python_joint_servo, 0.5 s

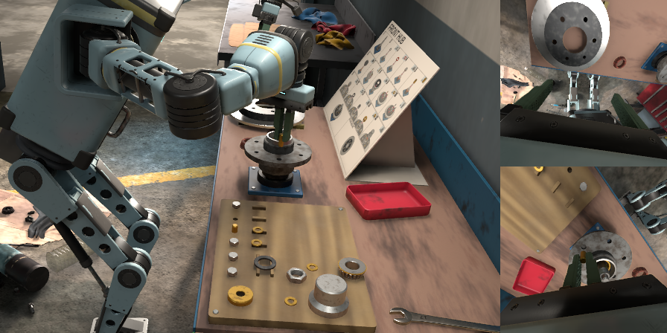R joints 115 56 -76 113 -87 101 -1, 468 -273 140, 0 0 -100, -85 52 0, 10. L joints 138 57 -95 110 -56 92 -123, 420 227 209, -23 -27 -94, 5 -96 27, 110. Torso joints 381. Base. Camera 346 -1474 654, 4 89 -45, 100 -1 7
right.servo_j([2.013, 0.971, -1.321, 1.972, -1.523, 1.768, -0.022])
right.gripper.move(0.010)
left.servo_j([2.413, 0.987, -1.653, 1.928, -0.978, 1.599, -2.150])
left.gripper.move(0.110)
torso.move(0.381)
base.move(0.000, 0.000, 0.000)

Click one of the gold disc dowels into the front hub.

right.servo_j([1.990, 0.979, -1.374, 1.982, -1.563, 1.705, -0.024])
right.gripper.move(0.000)
left.servo_j([2.415, 0.987, -1.652, 1.928, -0.977, 1.600, -2.150])
torso.move(0.380)
